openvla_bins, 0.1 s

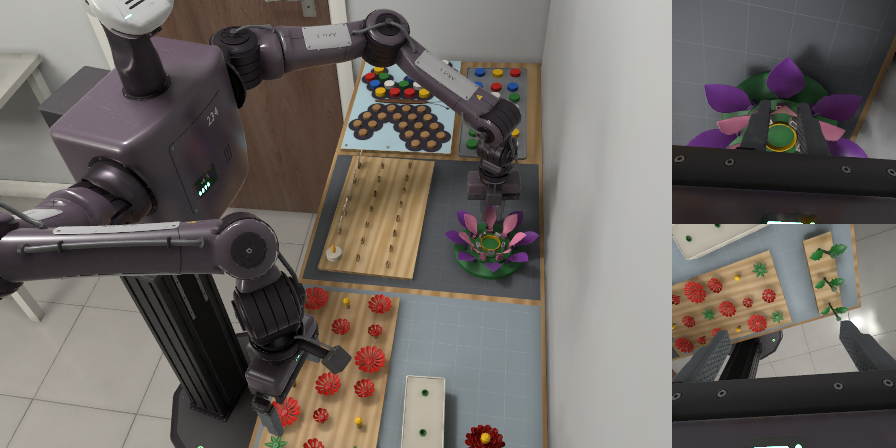R -58 233 907, 11 67 73, -40 70 -59, 110. L 359 -23 1498, 12 65 75, 99 1 -16, 26. Base. Camera 1191, -11 -67 -73

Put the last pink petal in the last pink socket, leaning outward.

128 128 128 128 128 128 255 129 129 128 128 128 128 51 128 128 128
